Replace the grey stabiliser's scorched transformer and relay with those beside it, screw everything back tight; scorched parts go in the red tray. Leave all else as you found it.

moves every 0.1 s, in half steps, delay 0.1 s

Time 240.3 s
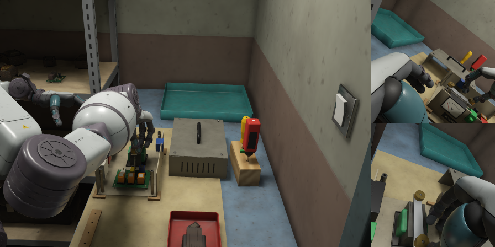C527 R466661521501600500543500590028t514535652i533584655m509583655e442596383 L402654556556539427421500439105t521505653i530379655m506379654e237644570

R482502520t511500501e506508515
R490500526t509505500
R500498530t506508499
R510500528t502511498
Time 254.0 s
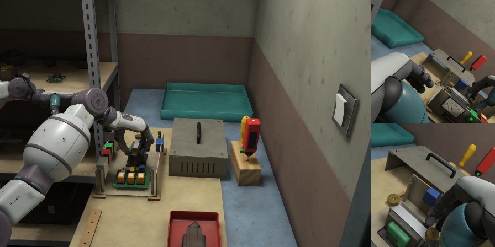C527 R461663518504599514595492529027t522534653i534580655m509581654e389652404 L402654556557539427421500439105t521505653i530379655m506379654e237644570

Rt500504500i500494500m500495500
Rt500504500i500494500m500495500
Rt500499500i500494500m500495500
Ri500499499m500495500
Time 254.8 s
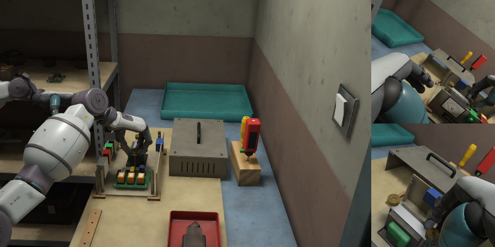C527 R461663518504599514595492529013t522539653i534572655m508573654e389652404 L402654556557539427421500439105t521505653i530379655m506379654e237644570

R500500500500526500500i497485495
R500500500500550500500t503529490i496484494m500489495e468534571
R500500500500562500500t504532488i496482493m500487494
R500500500497564501500t507536485i496482492m499484492
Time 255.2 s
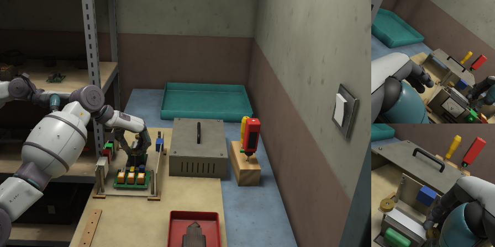C527 R461663518507599513600492505012t518540652i534571655m509574654e384656412 L402654556557539427421500439105t521505653i530379655m506379654e237644570

R501500498497564501500t510537484i496481492m498481491
R501500498498562499500t513537484i495483492m498480490e477520599
R499500497498556499500t516537485i495485493
R502500496497548501500
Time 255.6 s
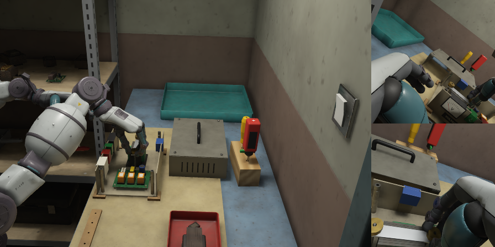C527 R461663519512599509592492461009t511542651i535567654m508576655e377662433 L402654556557539427421500439105t521505653i530379655m506379654e237644570

R501500494499540502500t520536485i495485493m499478489
R501500494500532500500e499500543
R503500499498524499500t521536485i494480491m499484492
R502500501498520499500
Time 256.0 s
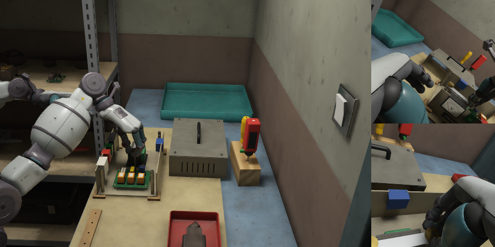C527 R461663518513599506579493440008t512542651i536571655m508571653e375663446 L402654556557539427421500439105t521505653i530379655m506379654e237644570

R502500501500512500500
R503500499t523536484i494479490
hold
hold
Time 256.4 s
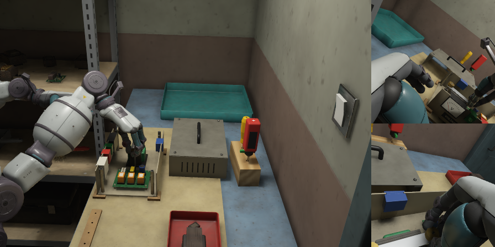C527 R461663518514599504574493433008t513542651i537570654m508571653e375663450 L402654556557539427421500439105t521505653i530379655m506379654e237644570

R502500501500500500500t523537484i492478490
R502500501
Rt524536484i492476489
hold
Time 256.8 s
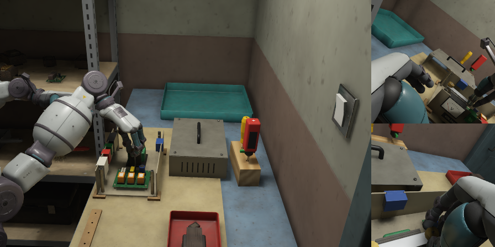C527 R461663518513599504574493433009t516542652i536571655m507571653e375663450 L402654556557539427421500439105t521505653i530379655m506379654e237644570

hold
Ri486475487m500496498
Ri486473486m501499500
Rt512532486i487474487
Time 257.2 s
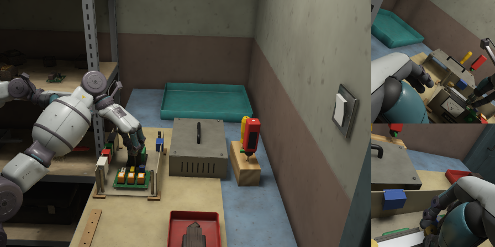C527 R460663518513599504574493433003t524543652i540571655m507562649e374663450 L402654556557539427421500439105t521505653i530379655m506379654e237644570

R509500500498492499500t505513496i496488496m500499500
R512500500499484497500t499499500i503496499m500500499
R512500500501482498500t499499500i503497499m500501500
R509500500500486500500t499500500i502499499m500503500
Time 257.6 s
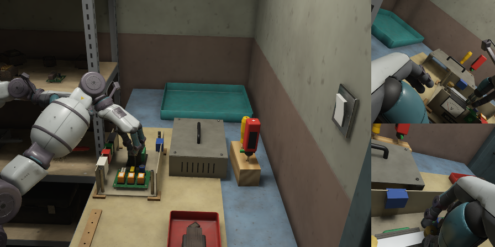C527 R460663518514599504578492438005t525541653i540573655m507561648e375663447 L402654556557539427421500439105t521505653i530379655m506379654e237644570

R507500504500492500500t499501499i502500499
R507500504t499500499i501502499m500508502
R507498504t498496500i499508500m501515505
R507494504500498500500t497492500i497511500m502525507
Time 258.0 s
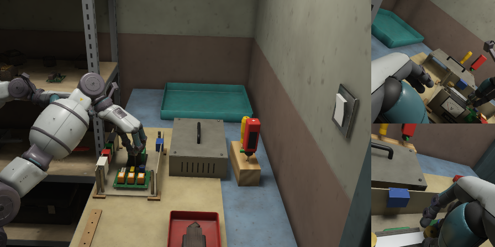C527 R460663518513599505581492443008t524538652i542573654m507560646e375663445 L402654556557539427421500439105t521505653i530379655m506379654e237644570

R509482505497498505500t497490501i495510501m502533509
R512474507496496511500t499495500i494506500m503534508e523496533
R507478513494482511500t500499500m501510502e520496518
R501486519494464506500i497501500m500495500e520496484
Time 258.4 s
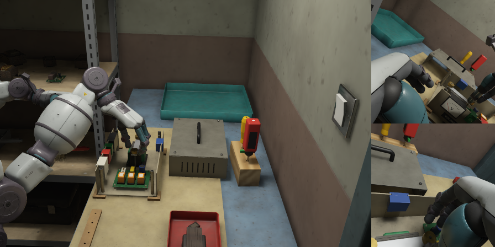C527 R462659519508600504583495445039t521530653i536584655m510595655e378663449 L402654556557539427421500439105t521505653i530379655m506379654e237644570

R497492521497452501500m499490499e522496460
R499496522500446500500e522494448
R501502523499444502500m500497500e523492446
R502500526499444502500e526488448
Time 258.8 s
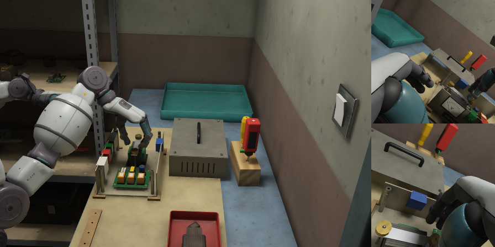C527 R461658523505600503597496478035t522531653i534585655m509586654e382662442 L402654556557539427421500439105t521505653i530379655m506379654e237644570

R502502526500446500500e529488447
R500500525500446500500e533484448
R498500524500444500500
R500498525500444500500
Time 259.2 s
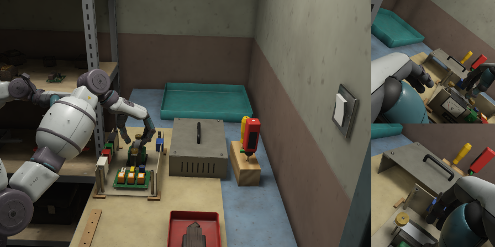C527 R462658528504600502599496513034t522531653i534585655m509585655e389659432 L402654556557539427421500439105t521505653i530379655m506379654e237644570

R500502525501444503500
R501500528501446503500
R502500526499446502500
R502502526499444502500
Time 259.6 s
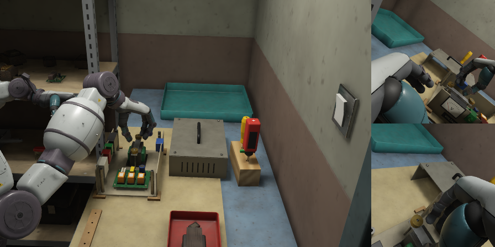C527 R462658534502600502586497551034t522531653i534585655m509585655e398654424 L402654556557539427421500439105t521505653i530379655m506379654e237644570

R502500526501444503500
R500500525501446503500
R500500525502448501500
R501500523500450500500
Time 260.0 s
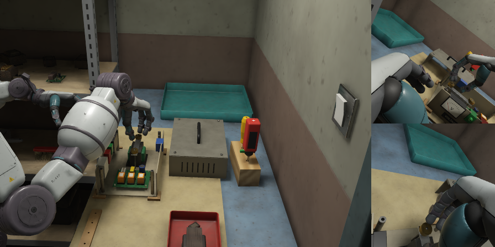C527 R462658539501600500558499581034t522531653i534585655m509585655e410647419 L402654556557539427421500439105t521505653i530379655m506379654e237644570

R501500519499460502500
R499500513501474503500
R499500506502486501500
hold
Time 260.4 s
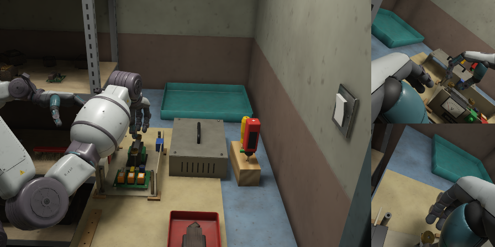C527 R462659543500600500532500595034t522531653i534585655m509585655e418642419 L402654556557539427421500439105t521505653i530379655m506379654e237644570

R500500500
hold
hold
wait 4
R500502500501488503500 L501500503
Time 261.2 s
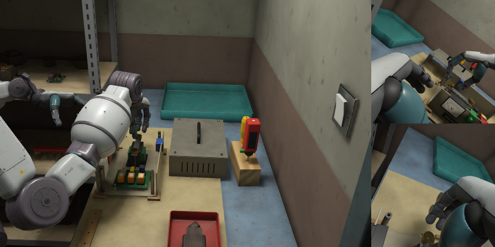C527 R462659543500600500530500595034t522531653i534585655m509585655e419642418 L402654556557539427421500439105t521505653i530379655m506379654e237644570

R503502499499474506500
R504502500498462508500
R504504500500456509500
R503508499500456509500
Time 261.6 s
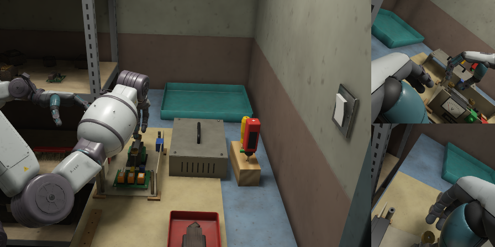C527 R462659543498600500517501598034t522531653i534585655m509585655e423639418 L402654556557539427421500439105t521505653i530379655m506379654e237644570

R502510501501462507500
R502514501502474505500
R500516500501486503500i499498500m500498500
R498512499t500503501i499495500m500495500
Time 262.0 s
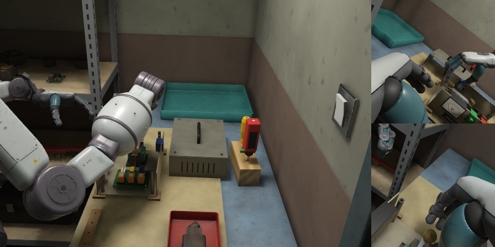C527 R462661543493600498487501599034t522531653i534585655m509585655e429635420 L402654556557539427421500439105t521505653i530379655m506379654e237644570

Ri500495500m500495500
R500502500t500504500i500495500m500494500
Rt500506500i500495500m500494500
Rt500506500i500495500m500494500
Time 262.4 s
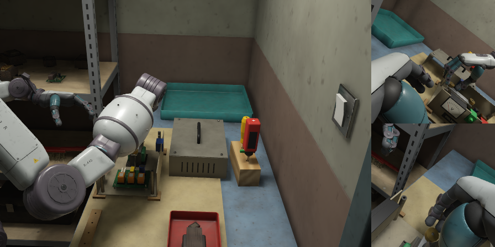C527 R462662543492600498484501599028t521532654i534580655m509580655e429635421 L402654556557539427421500439105t521505653i530379655m506379654e237644570

Rt500506500i500495500m500494500
R499504502500500500500t500507500i500494500m500499500
Rt500504499i500494500m500500499
Rt500510497i499497498m499495497
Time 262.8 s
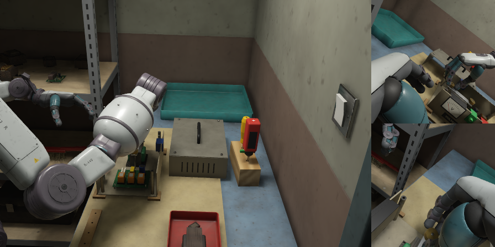C527 R462662543492600498483501599018t522536654i534574655m509575655e429635421 L402654556557539427421500439105t521505653i530379655m506379654e237644570

Rt502524492i498491496m499487495
Rt504537485i497484493m498481492
R500502500500504500500t504540483i497482492m499481491
R500502500500526500500i497482493 L500500500
